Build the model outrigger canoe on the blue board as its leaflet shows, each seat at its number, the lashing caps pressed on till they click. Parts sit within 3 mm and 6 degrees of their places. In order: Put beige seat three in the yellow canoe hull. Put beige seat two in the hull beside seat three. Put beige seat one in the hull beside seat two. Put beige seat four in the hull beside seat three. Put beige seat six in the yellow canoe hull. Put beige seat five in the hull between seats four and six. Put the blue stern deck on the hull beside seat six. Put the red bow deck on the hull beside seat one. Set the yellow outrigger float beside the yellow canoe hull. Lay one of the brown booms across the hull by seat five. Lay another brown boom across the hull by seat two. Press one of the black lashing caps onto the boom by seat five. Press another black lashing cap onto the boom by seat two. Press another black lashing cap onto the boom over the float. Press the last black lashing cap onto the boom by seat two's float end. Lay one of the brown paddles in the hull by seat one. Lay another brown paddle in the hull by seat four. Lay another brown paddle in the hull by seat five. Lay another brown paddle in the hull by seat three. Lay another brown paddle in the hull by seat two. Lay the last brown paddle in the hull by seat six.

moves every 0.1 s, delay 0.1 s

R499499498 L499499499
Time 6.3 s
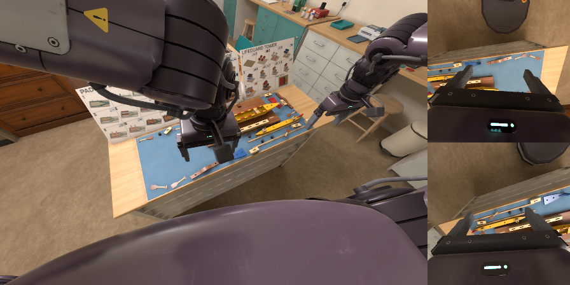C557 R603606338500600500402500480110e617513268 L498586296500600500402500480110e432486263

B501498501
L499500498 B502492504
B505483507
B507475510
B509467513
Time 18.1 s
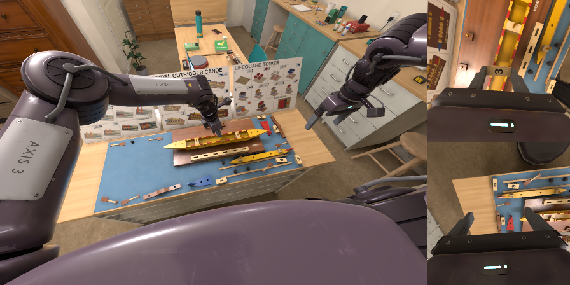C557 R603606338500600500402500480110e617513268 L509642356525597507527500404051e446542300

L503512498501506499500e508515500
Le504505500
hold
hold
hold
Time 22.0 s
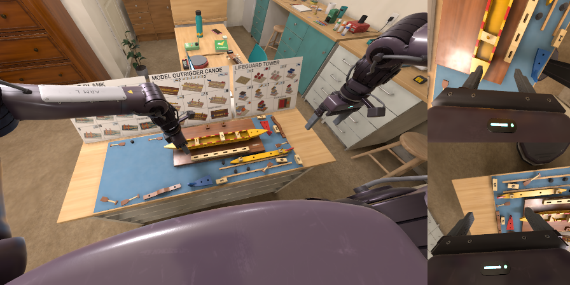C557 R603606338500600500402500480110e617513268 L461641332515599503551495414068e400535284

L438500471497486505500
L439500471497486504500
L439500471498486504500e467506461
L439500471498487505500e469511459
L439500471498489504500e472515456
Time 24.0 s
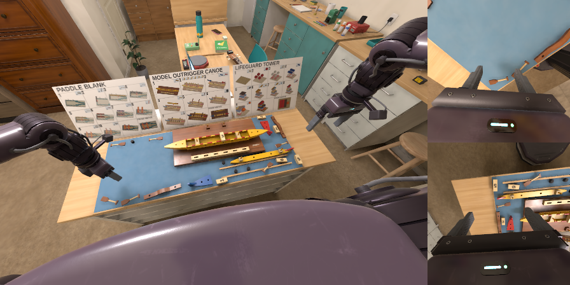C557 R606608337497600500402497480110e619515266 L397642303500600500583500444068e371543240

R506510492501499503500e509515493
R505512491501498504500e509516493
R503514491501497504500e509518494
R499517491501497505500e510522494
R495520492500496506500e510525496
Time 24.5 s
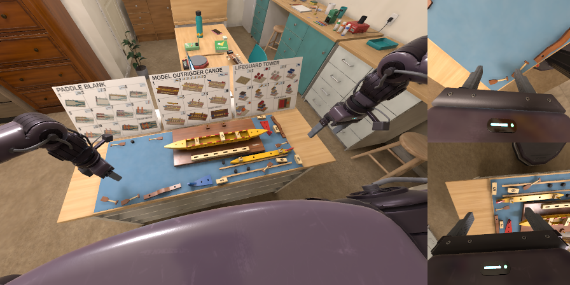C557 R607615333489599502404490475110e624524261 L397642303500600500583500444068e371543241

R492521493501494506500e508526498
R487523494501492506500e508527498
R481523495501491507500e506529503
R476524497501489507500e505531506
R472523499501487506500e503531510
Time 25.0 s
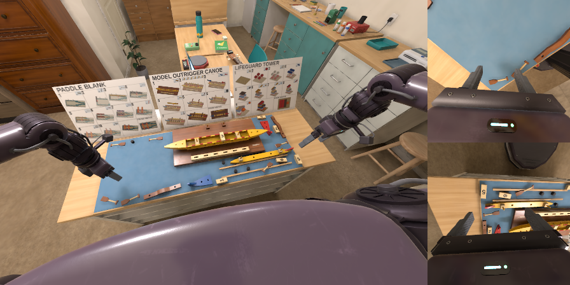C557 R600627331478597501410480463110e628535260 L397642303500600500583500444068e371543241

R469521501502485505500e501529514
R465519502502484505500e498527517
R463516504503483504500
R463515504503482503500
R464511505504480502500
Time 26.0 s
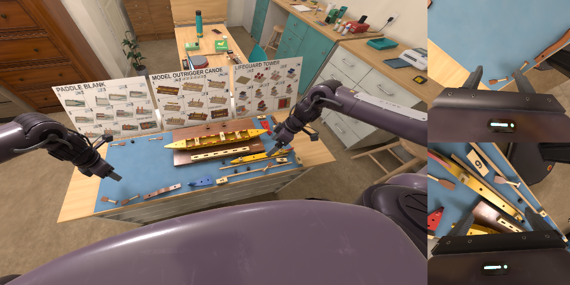C557 R564642338473596491461481410110e621555284 L397642303500600500583500444068e371543240

R484498508505481494500e486493523
R489495509505483494500e486491522
R493494509505484494500e487489520
R496494509505485494500e488488517
R499493509505487493500e489488515
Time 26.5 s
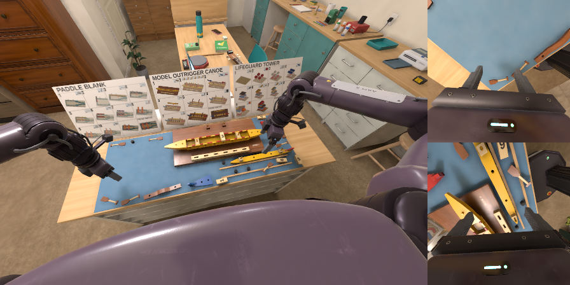C557 R558640343487599494491493401110e614550294 L397642303500600500583500444068e372543240

R500493509504489494500e487487514
R501493508503490494500e490488512
R503494507503492495500e491490509
R503495505503494496500e494492506
R502495504502495497500e494493506
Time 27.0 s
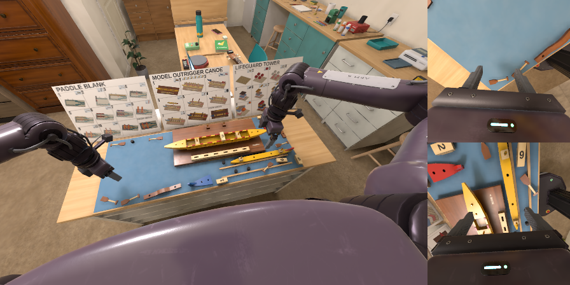C557 R559636347498600499508499400110e610544299 L397642303500600500583500444068e372543240

R502497502501497498500
hold
R501499499
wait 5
R500499498
hold
hold
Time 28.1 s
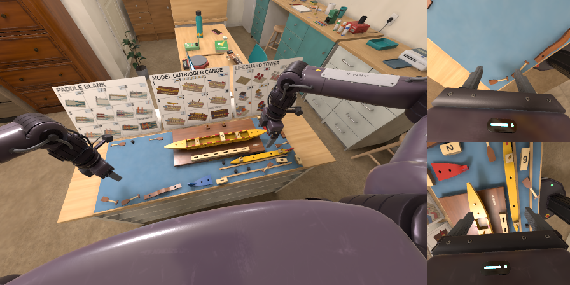C557 R559636348500600500511500401110e610543299 L397642303500600500583500444068e372543240

hold
R508499506500500500460
R517500514500499500500
R525507522500498500500
R530515528
R532518531501498499500
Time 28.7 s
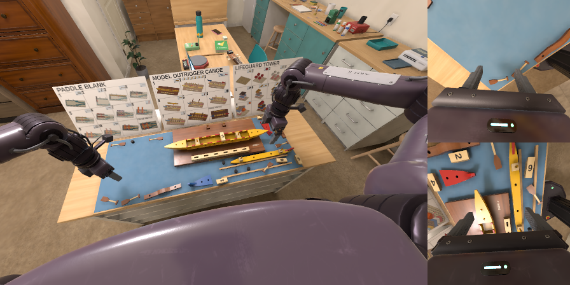C557 R568638356500600499513499401102e609544301 L397642303500600500583500444068e372543240

R532519531501497499500
R532518530501497500500e483506515
R532518530501497500500e481507517
R531519529e477512519
R528521527501498500500e473517521
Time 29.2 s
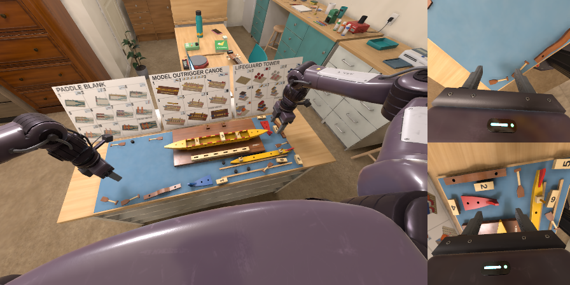C557 R585648373500600499518499402070e600548308 L397642303500600500583500444068e371542240

R520522519
R511520509501499499500
R504512503
hold
hold
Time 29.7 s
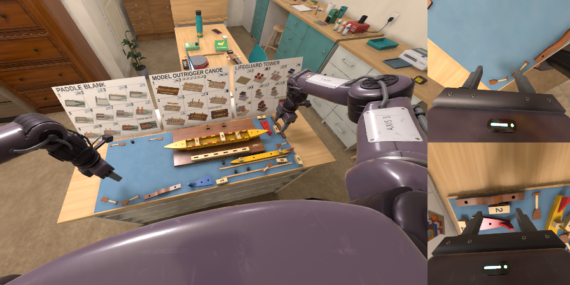C557 R593659381500600500520500402070e592555313 L397642303500600500583500444068e371543240

hold
R499505498
R499511497
R499514497
R499513498
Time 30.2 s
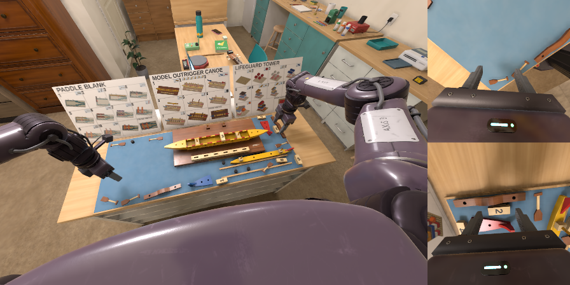C557 R592662380501600500520500402070e591557313 L397642303500600500583500444068e372543240

R500509498
R500505498
R500502499
hold
hold
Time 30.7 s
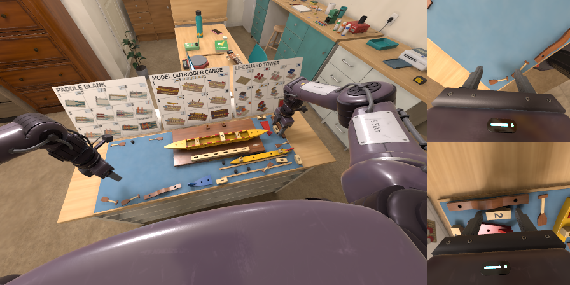C557 R592666380500600500520500402070e590559313 L397642303500600500583500444068e371543240

R500499498
hold
hold
hold
R500498498
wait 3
R500499498500500501460
R500499498500500501460
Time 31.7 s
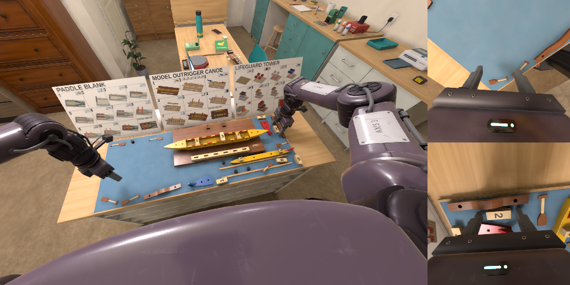C557 R592666380500600500520500402070e590559313 L397642303500600500583500444068e372543240

R500499498500500500460
hold
R500499499500500500460
R500499499500500500460
R500499498500500500490
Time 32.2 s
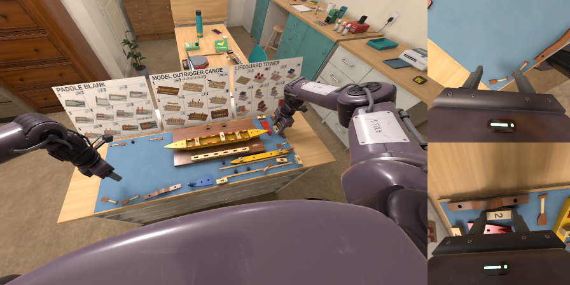C557 R592666380500600500520500402051e590559314 L397642303500600500583500444068e372543240

R500499498500500500490
R500499498500500500490
hold
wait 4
R498484498500494500500
R494470496500486500500
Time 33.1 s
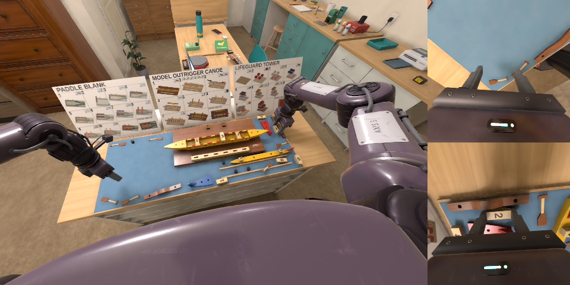C557 R592665380500600500521500402051e590559313 L397642303500600500583500444068e371543240

R483464492501474500500
R472467488500462500500
R466473487500457500500e504485497
R465481488500457500500e500492499
R467487489500456500500
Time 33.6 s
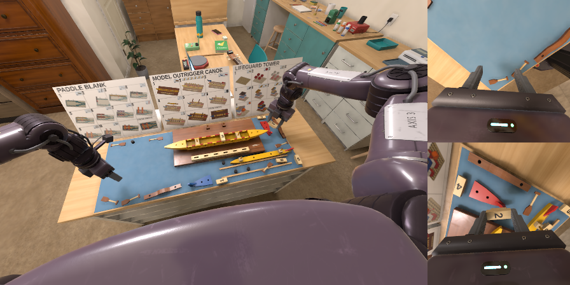C557 R579649376500600501574501433051e597548310 L397642303500600500583500444068e372543240

R469489489500456500500
R469490489500457500500e493493504
R469492488500457500500e492498505
R469492489500456500500e490496506
R470493489500456501500e487491507
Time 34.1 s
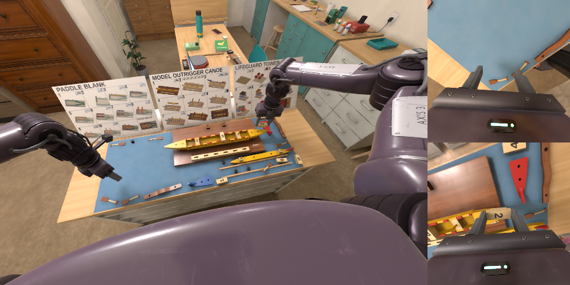C557 R560643370500600501598500519051e595542311 L397642303500600500583500444068e372543240

R470494489500457501500e487494507
R469494489500457500500e487497507
R468494488500456500500e485498508
R467493488500456500500e483494508
R465494487500457500500e478490509
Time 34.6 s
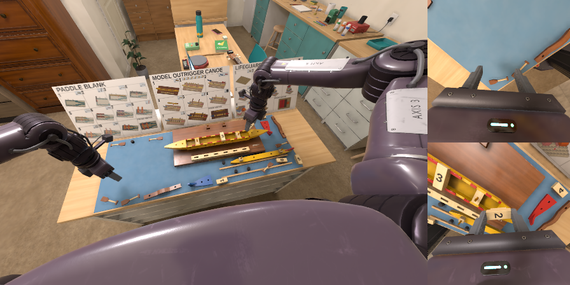C557 R543640364500600500552500585051e589538314 L397642303500600500583500444068e372543240

R463497487500457500500
R461503487500459501500
R464510487500464501500
R477516491500475500500e481508508
R490518495500486500500e490517506
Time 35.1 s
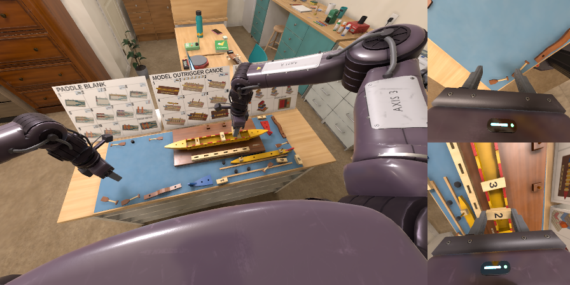C557 R524643358500600500485500599051e577537319 L398642303500600500583500444068e372543240

R498511498
hold
hold
hold
hold
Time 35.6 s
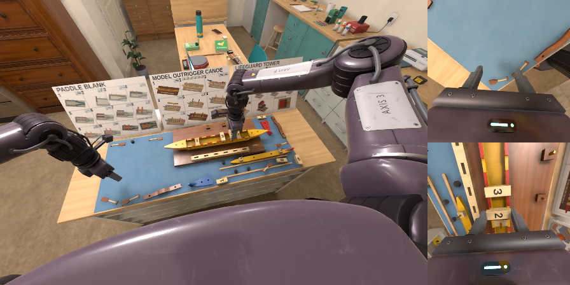C557 R523646358500600500481500598051e576540319 L397642303500600500583500444068e372543240

R501500499500499500500
hold
hold
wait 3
R502500500
hold
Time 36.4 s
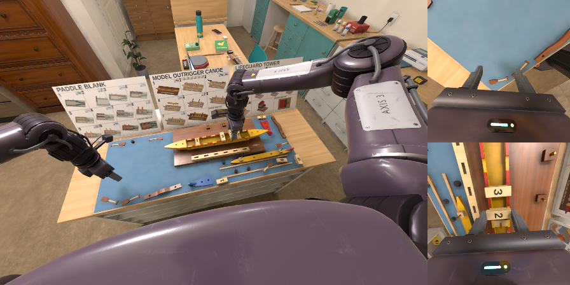C557 R523646358500600499480500598051e576540319 L397642303500600500583500444068e372543240

hold
hold
R501501499
R501503500501501500500
R501504500
R501503499
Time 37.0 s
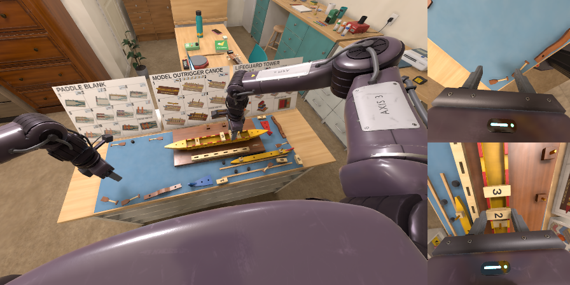C557 R524648358500600500481500598051e576540320 L397642303500600500583500444068e372543240

R501503499
R501504499
R502504499
R501503499
R501501499
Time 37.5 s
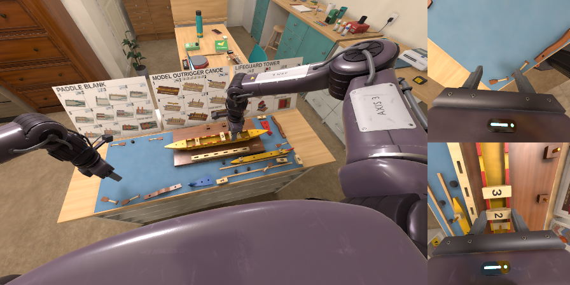C557 R524650358500600500481500598051e576542320 L397642303500600500583500444068e372543240

hold
R501500499
hold
R501500499500500500517
hold
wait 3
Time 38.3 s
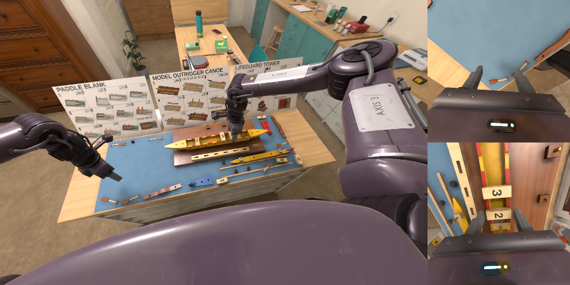C557 R524650358500600500481500598068e576542320 L397642303500600500583500444068e372543240

hold
R501497498
R499486493500504500500
R497478483500511500500
R493485464500525500500
R489498447500538500500
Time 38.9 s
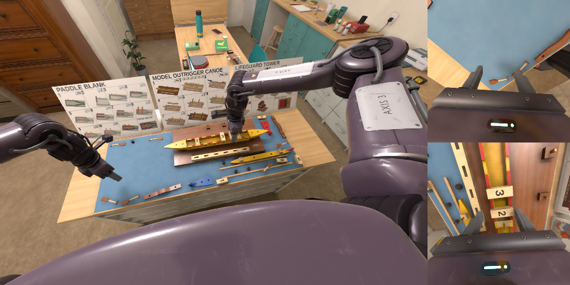C557 R522644353500600500494500600068e580540318 L397642303500600500583500444068e372543240

R488507443500544500500
R488510447500546500500
R489511449499547500500e498516502 Le501501504
R489512449499546500500e494517503
R488513447500544500500e490520504
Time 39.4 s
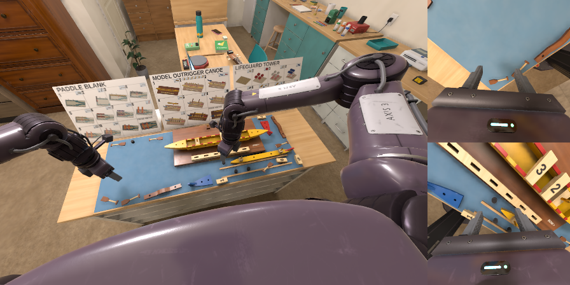C557 R516649324500600500570500571068e582549318 L397642303500600500583500444068e372543240

R488515448500540500500e486521505
R492518461500528500500
R496520478500515500500
R499513490500507501500
R501504497
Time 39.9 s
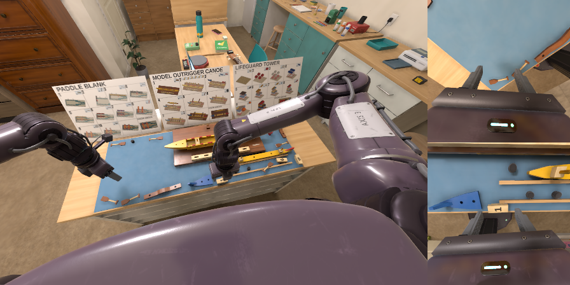C557 R511657304500600500596500527068e576557320 L397642303500600500583500444068e372543240

R502500499500500500500
hold
R500500500500500500492
R500505500
R501511499
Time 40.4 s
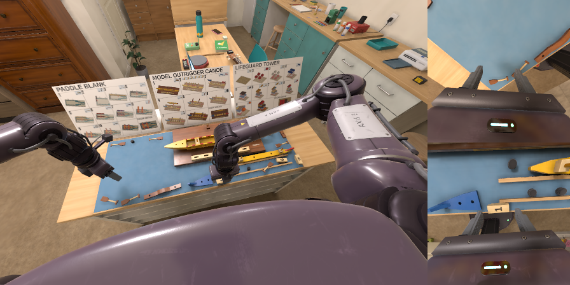C557 R511658304500600500597500525068e576558320 L397642303500600500583500444068e372543240

R501513499
R501512499
R501510499
R501507499
R501503499
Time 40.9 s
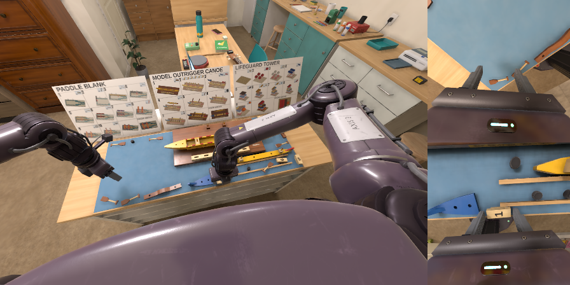C557 R511664304500600500597500525060e575562320 L397642303500600500583500444068e372543240

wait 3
R501499499500500500460
R501499499500500500460
R501500499500499500460
R501500500
R501500500500500500460
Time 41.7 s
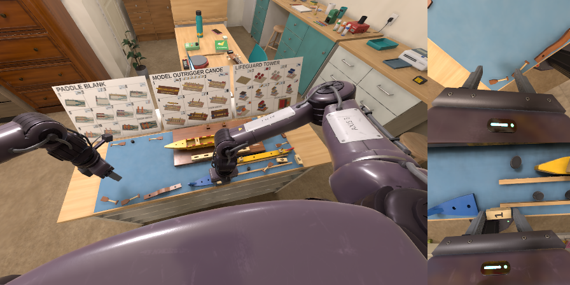C557 R511665304500600500597500526057e575562320 L397642303500600500583500444068e372543240

R501499499500501500490
R501499499500500500490
R501500499500500501490
hold
R501500499500500500500
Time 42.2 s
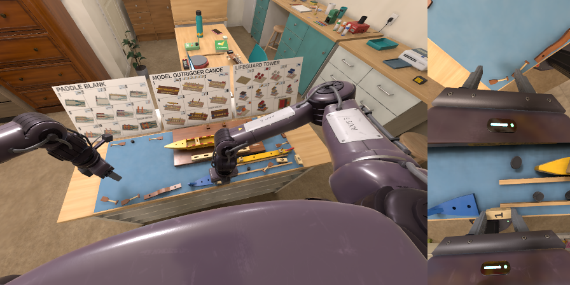C557 R511665304500600500597500525051e575562319 L397642303500600500583500444068e372543240

hold
hold
hold
R503485503500504500500
R507471510500509500500
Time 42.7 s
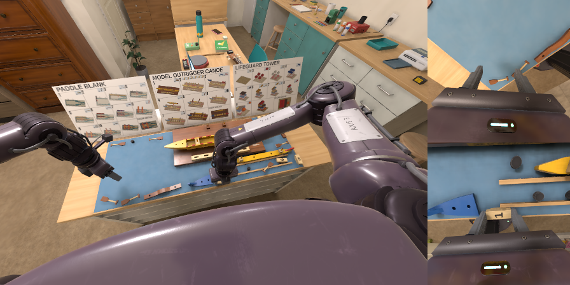C557 R511665304500600500597500525051e576561319 L397642303500600500583500444068e372543240

R516468526500520500500
R525471541500531500500e530479491
R529476550500539500500 Le501496504
R529480551500543500500
R528482549500545500500
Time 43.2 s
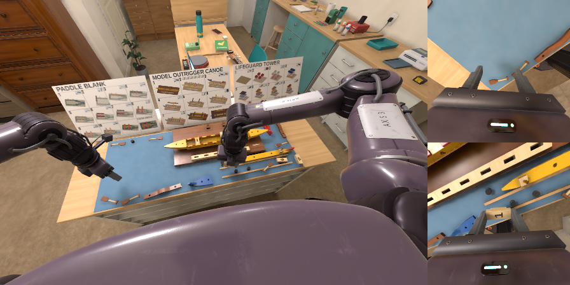C557 R521650323500600500596500472051e590552315 L397642303500600500583500444068e372542240

R528483548500545500500
R528483549500544500500e506489497 Le501499503
R529486550500543500500e498480501 Le501498503
R528492550500537499500e494486504
R525501545501529499500e490499506
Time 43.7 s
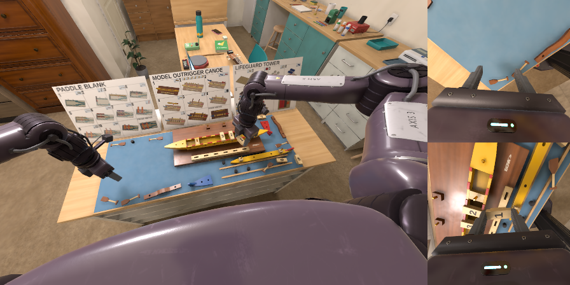C557 R537641351499600499543500410051e594546313 L397642303500600500583500444068e372542240

R516512528501519500500
R508517511501510500500
R503511502
hold
R500500498500500500500
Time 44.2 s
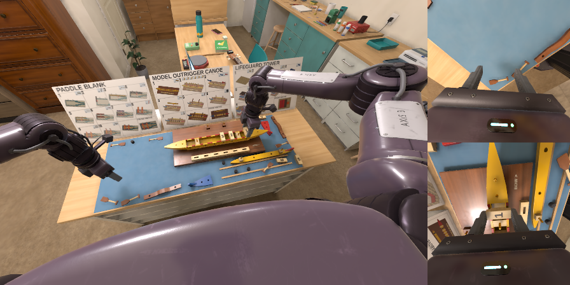C557 R542647362500600500519500402051e591549313 L397642303500600500583500444068e372542240

hold
hold
hold
hold
hold
R500501499
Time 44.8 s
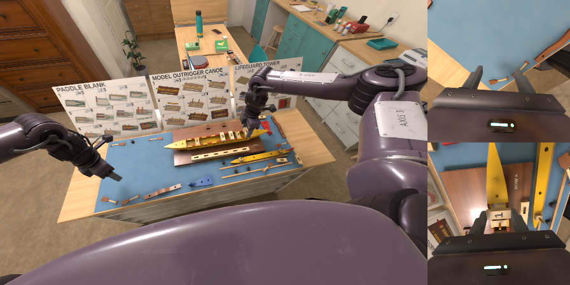C557 R542647362500600500519500402051e591549314 L397642303500600500583500444068e372542240

R500503499
R501503499
R501503499
R501504499
R501504499
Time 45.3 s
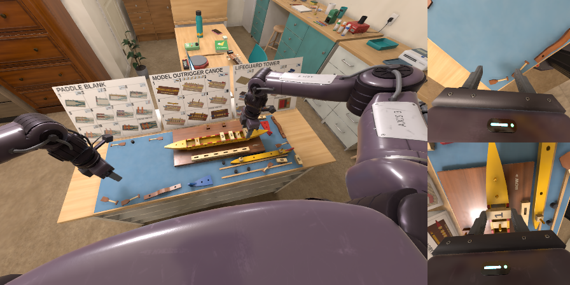C557 R542649362500600500519500402051e591550314 L397642303500600500583500444068e372542240

R500503499
R500503499
hold
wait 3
R501500499500500500519
hold
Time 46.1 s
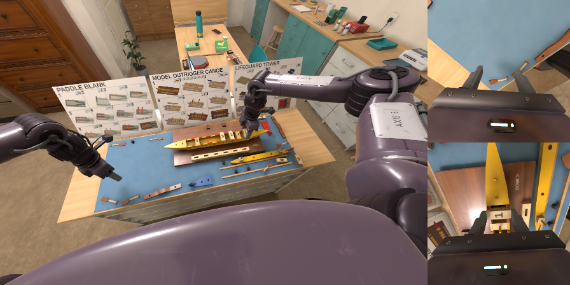C557 R542650362500600500519500402051e591550314 L397642303500600500583500444068e372542240

hold
hold
hold
hold
R504495503
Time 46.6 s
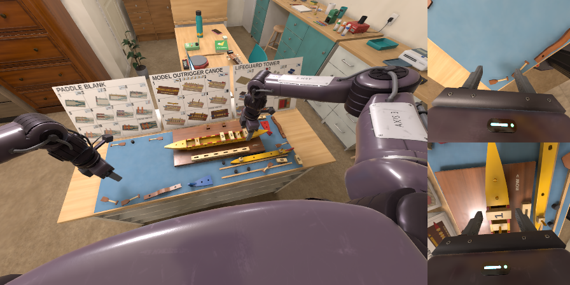C557 R542651362500600500519500402070e591551314 L397642303500600500583500444068e372542240

R510488512
R522486525
R534492540
R539499546502490500500
R536500543505474500500
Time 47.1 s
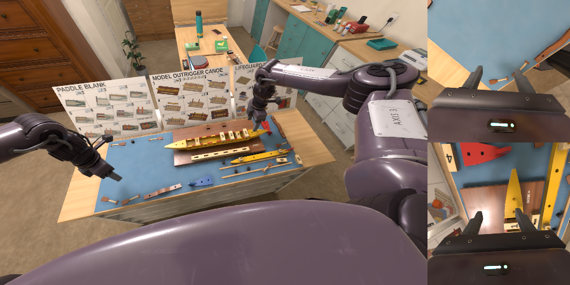C557 R555647378500600501525501403070e587549316 L397642303500600500583500444068e372542240

R530500536507461499500e487496506
R524500529509455498500
R520501525510453497500
R519504524510453495500e498508502
R519508524510453494500e497515501
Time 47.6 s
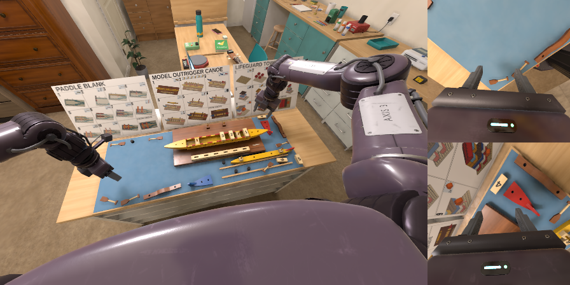C557 R569647395498599515588509453070e585548317 L397641303500600500583500444068e372542240

R519513523509455493500e493518501
R515518518508462493500e491520503
R508521511507474494500e492520502
R504517504504485496500
R501507500502494499500
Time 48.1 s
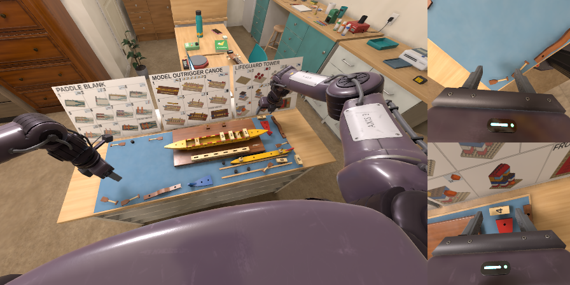C557 R575657404497597525599501510070e583556317 L397642303500600500583500444068e372542240

R500500499
hold
R500499498500500500500
R500503498
R499509497
R499512497
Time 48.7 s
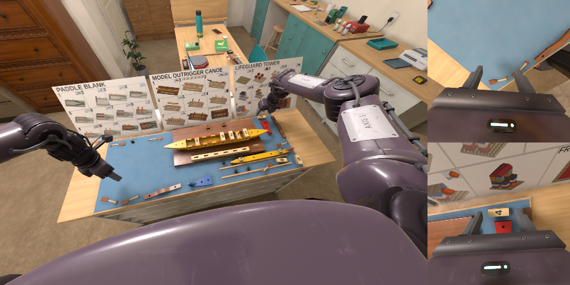C557 R575659404496597526599500513070e582559317 L397642303500600500583500444068e372542240

R500512498
R500510498
R500508498
R500504498
hold
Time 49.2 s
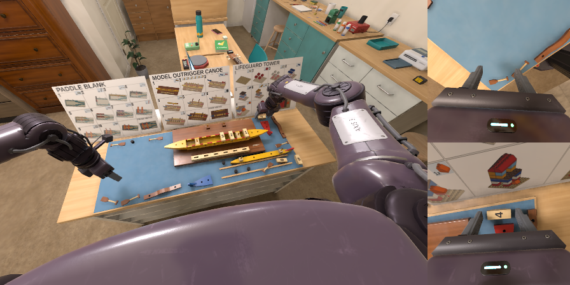C557 R575665404496597526599501513070e579562318 L397642303500600500583500444068e372542240

hold
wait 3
R500498497
hold
hold
hold
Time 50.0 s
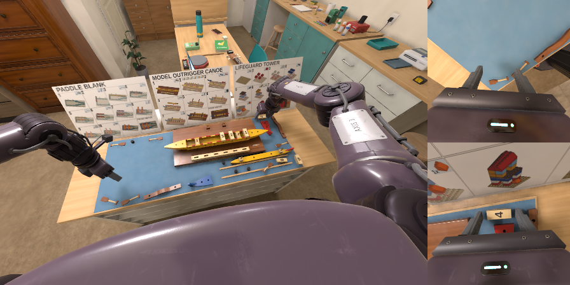C557 R575665404496597526599500513070e580562318 L397642303500600500583500444068e372542240

R500499498500500500460
R500499498500500500460
R500499498500500500460
R500499498500500500460
R500499498500500500460
R500499498500500500490
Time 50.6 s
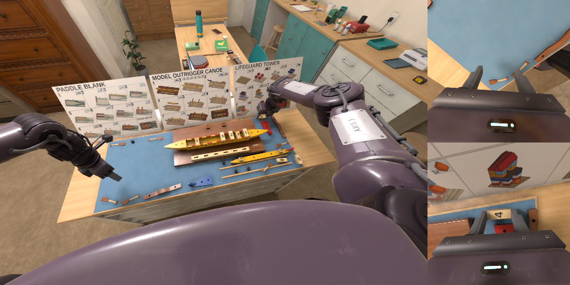C557 R575665404496597525599500513051e579562318 L397642303500600500583500444068e372542240

R500499498500500500490
R500499498500500500490
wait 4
R497485495
R490471491
R473468481
R458474471
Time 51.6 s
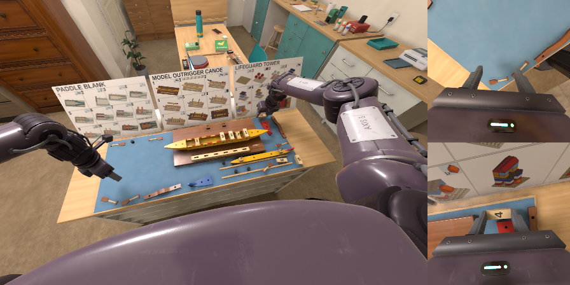C557 R571657401496597526599500513051e587554315 L397642303500600500583500444068e372542240

R449479466
R447484465500502500500e501487500 Le501499504
R447486466500508500500
R449486466499517500500
R451486466499529500500
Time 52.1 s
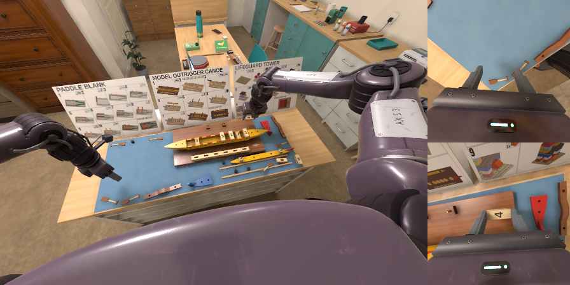C557 R546648386498596527600500508051e590548314 L397642303500600500583500444068e372542240

R455487467499540500500
R458488469499545500500e455503516 Le501500504
R460489470499545500500e447494515 Le501501504
R460490470499546500500e442486511
R460492470500546499500e438483506
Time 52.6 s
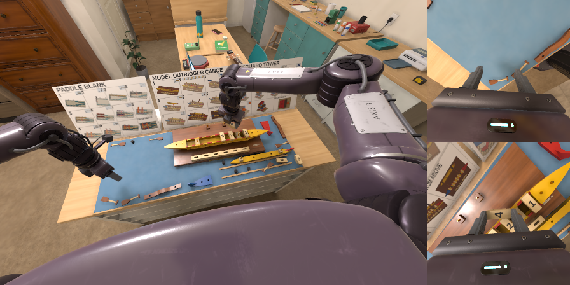C557 R522642368515597521581500441051e572547321 L397642303500600500583500444068e372542240

R460498469500542499500e439488501
R462505471500536500500e445495497
R475513480500524500500e461502496
R490517491500512501500e477505497
R499513497500505501500
